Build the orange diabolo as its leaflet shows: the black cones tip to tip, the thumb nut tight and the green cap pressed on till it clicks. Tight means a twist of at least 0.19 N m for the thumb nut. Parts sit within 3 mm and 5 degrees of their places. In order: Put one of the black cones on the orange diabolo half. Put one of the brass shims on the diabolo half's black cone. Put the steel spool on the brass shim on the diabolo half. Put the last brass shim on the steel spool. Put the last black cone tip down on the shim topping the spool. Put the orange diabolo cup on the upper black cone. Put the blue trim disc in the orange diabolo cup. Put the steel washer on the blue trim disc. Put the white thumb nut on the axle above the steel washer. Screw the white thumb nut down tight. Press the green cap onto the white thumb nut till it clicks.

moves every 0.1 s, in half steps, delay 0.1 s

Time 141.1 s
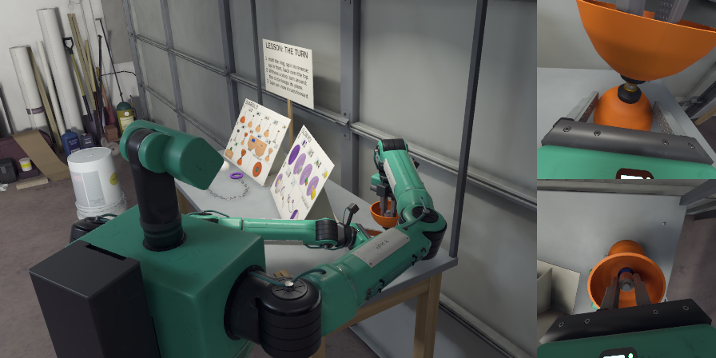C525 R576689567499600501556501417024e570646473 L579712566592534520521500402097e435683552

R496498498497612499500
R496498498497614499500
R498498497497606499500
R498498497497580499500
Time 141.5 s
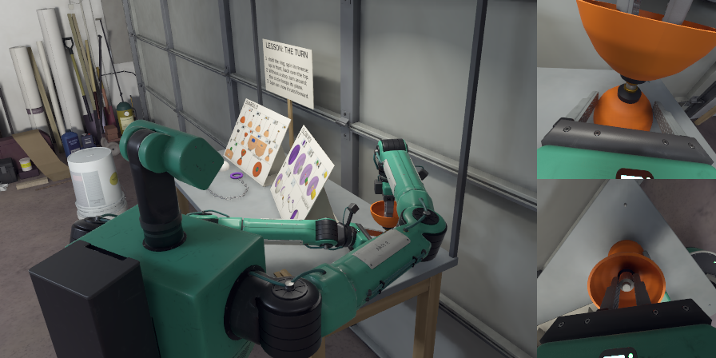C525 R576689567499600501479501402024e570647473 L579712566592534519521500402097e435683552

R498498497497554499500
R496498498497540499500
R496498498497538499500
R496498498498538501500
